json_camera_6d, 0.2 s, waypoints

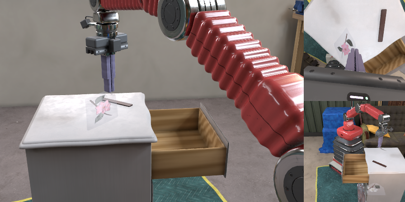R -135 -42 1133, 0 94 35, 67 -26 69, 2. Camera 1310, 0 -93 -35
{"arm": {"position": [-0.135, -0.042, 1.133], "rotation": [-0.739, -0.234, 0.632, 0.674, -0.259, 0.692], "gripper": 0.002}}

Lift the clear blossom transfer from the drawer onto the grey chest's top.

{"arm": {"position": [-0.118, -0.026, 1.159], "rotation": [-0.739, -0.235, 0.632, 0.674, -0.262, 0.691], "gripper": 0.000}}
